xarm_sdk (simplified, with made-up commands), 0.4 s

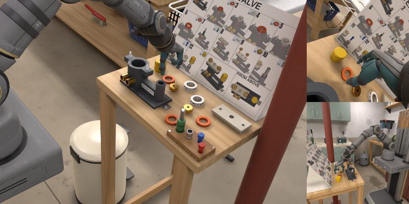R 628 49 46, 0 0 -100, 100 -1 0, 34, tips 13 7 105, 13 72 105, 5 37 63. Base. Camera -52 -610 644, 54 57 -62, 77 -64 7
arm.set_servo_cartesian([627.6, 49.1, 45.6, 180.0, 0.0, 89.7])
arm.set_gripper_position(363)
arm.move_thumb(12.8, 7.2, 104.8)
arm.move_index(13.0, 71.8, 105.2)
arm.move_middle(5.0, 36.6, 62.6)
base.move(0.0, 0.0, 0.0)

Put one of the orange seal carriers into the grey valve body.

arm.set_servo_cartesian([626.2, 48.7, 34.7, 180.0, 0.0, 89.7])
arm.move_thumb(12.9, 6.9, 104.8)
arm.move_index(13.3, 71.5, 105.1)
arm.move_middle(5.0, 36.6, 61.9)
